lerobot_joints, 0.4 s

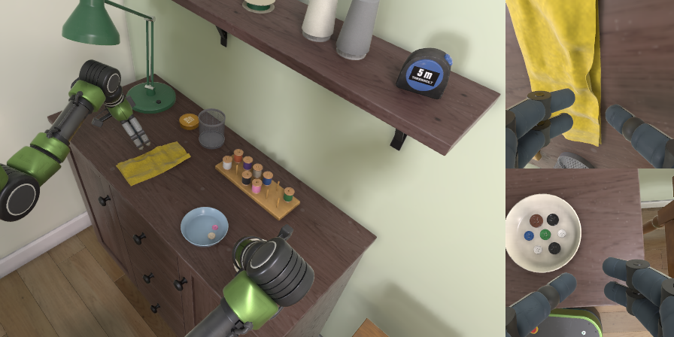R joints 3 5 117 45 -106 90, 532 -161 123, 36 4 -93, 15 -99 1, 22, tips 0 -20 145, 12 19 147, -12 19 147. L joints 29 12 98 -5 -86 -122, 543 416 48, 24 -40 -88, 18 91 -37, 26, tips 0 22 145, 12 -21 146, -12 -21 146. Torso joints 606. Camera 229 -405 823, 48 51 -72, 78 -62 8
{"right_j1.pos": 3.0, "right_j2.pos": 5.5, "right_j3.pos": 117.4, "right_j4.pos": 44.8, "right_j5.pos": -105.6, "right_j6.pos": 90.2, "right_grip.pos": 18, "right_thumb_x.pos": 0.0, "right_thumb_y.pos": -20.0, "right_thumb_z.pos": 145.2, "right_index_x.pos": 11.5, "right_index_y.pos": 19.2, "right_index_z.pos": 146.6, "right_middle_x.pos": -11.5, "right_middle_y.pos": 19.2, "right_middle_z.pos": 146.6, "left_j1.pos": 29.2, "left_j2.pos": 12.4, "left_j3.pos": 97.8, "left_j4.pos": -5.4, "left_j5.pos": -86.4, "left_j6.pos": -121.8, "left_grip.pos": 21, "left_thumb_x.pos": 0.0, "left_thumb_y.pos": 22.2, "left_thumb_z.pos": 145.5, "left_index_x.pos": 11.5, "left_index_y.pos": -20.9, "left_index_z.pos": 146.5, "left_middle_x.pos": -11.5, "left_middle_y.pos": -21.2, "left_middle_z.pos": 146.2, "t1.pos": 605.8}

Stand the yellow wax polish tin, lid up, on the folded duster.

{"right_j1.pos": 3.0, "right_j2.pos": 5.4, "right_j3.pos": 117.5, "right_j4.pos": 44.8, "right_j5.pos": -105.6, "right_j6.pos": 90.2, "right_grip.pos": 18, "right_thumb_x.pos": 0.0, "right_thumb_y.pos": -20.1, "right_thumb_z.pos": 145.2, "right_index_x.pos": 11.5, "right_index_y.pos": 19.3, "right_index_z.pos": 147.0, "right_middle_x.pos": -11.5, "right_middle_y.pos": 19.6, "right_middle_z.pos": 147.1, "left_j1.pos": 23.2, "left_j2.pos": 19.1, "left_j3.pos": 91.8, "left_j4.pos": -20.8, "left_j5.pos": -97.6, "left_j6.pos": -119.8, "left_grip.pos": 21, "left_thumb_x.pos": 0.0, "left_thumb_y.pos": 22.1, "left_thumb_z.pos": 144.8, "left_index_x.pos": 11.5, "left_index_y.pos": -21.2, "left_index_z.pos": 146.6, "left_middle_x.pos": -11.5, "left_middle_y.pos": -21.7, "left_middle_z.pos": 146.2, "t1.pos": 605.8}
